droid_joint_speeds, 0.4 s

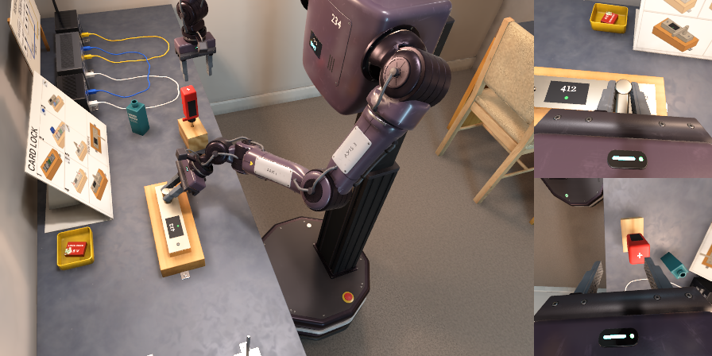R joints 105 85 -115 124 -80 -5 -147, 344 -356 280, 1 0 -100, 100 9 1, 66. L joints 26 4 -80 68 38 -51 -134, 528 -72 103, 77 -4 -64, -5 -100 0, 23. Torso joints 911. Base. Camera 581 701 1066, -28 -58 -77, -93 37 5

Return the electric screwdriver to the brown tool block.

[0.02, 0.07, 0.02, 0.08, -0.05, -0.01, 0.01, 0.40, 0.02, 0.05, -0.03, 0.14, 0.07, -0.09, -0.05, 1.00, 0.000, 0.000, 0.000, 0.000]
